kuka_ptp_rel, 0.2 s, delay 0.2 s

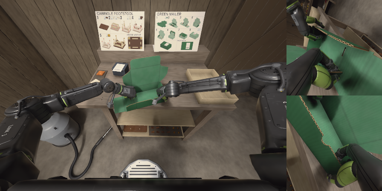R joints 97 33 -122 105 44 -54 59, 526 -141 887, 11 -33 -94, 88 48 -6, 31, tips 15 24 124, 23 69 126, 7 70 125, -10 41 66, -21 39 60. L joints 68 40 -84 91 84 -39 -55, 541 84 879, 44 -2 -90, 4 100 0, 0, tips 14 -33 124, 22 -44 123, 5 -46 122, -10 -44 56, -22 -42 51. Torso joints 441. Base. Head 0 49. Camera 98 1 1407, 66 0 -75, 0 -100 0

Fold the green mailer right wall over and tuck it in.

R: PTP_REL {A1 0.83, A2 0.27, A3 0.45, A4 0.68, A5 0.95, A6 -0.56, A7 -0.53}
R: GRIP(30.9)
R: SET_little({little_x -0.5, little_y 1.0, little_z 0.0})
L: PTP_REL {A1 0.01, A2 0.01, A3 -0.01, A4 0.06, A5 -0.07, A6 0.00, A7 0.08}
